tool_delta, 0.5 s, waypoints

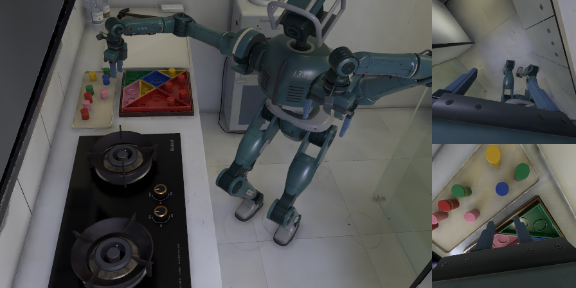R -367 934 1454, -8 100 3, 33 0 94, 41. L 363 727 911, 0 100 0, -79 0 62, 110. Base. Camera 1021, 4 67 74, 100 -6 0

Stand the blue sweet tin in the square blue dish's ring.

R565510522499501504500 L500500500 B500500500
